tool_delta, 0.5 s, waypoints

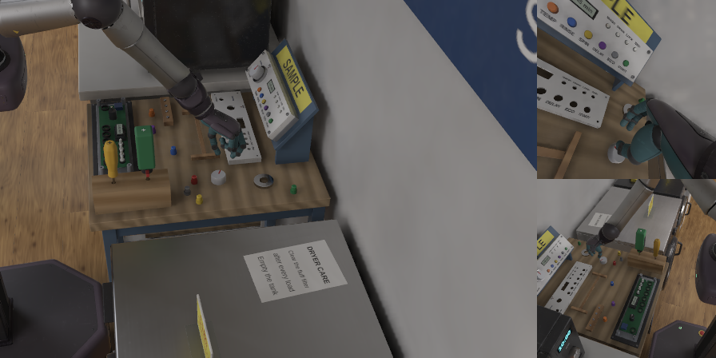R -54 1136 1434, -1 100 -7, 100 1 -3, 25, tips 15 27 124, 23 67 126, 6 67 125, -10 41 66, -21 39 59. Base. Camera 1209, 3 65 76, 100 -5 0

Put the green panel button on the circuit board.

R441673527499507511499t500500500i500500500m500501500r500500500l500500500 B500500500
